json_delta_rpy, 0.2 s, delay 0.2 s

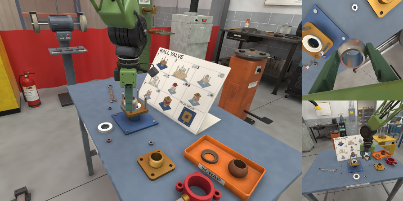R 838 115 158, 0 0 -100, -85 -52 0, 57. Base. Camera 394 -186 466, 79 39 -48, 46 -89 5

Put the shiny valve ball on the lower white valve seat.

{"arm": {"position": {"x": 33.3, "y": 15.5, "z": 13.1}, "rotation": {"roll": 0.4, "pitch": 0.0, "yaw": 7.7}, "grip": 0.45}}
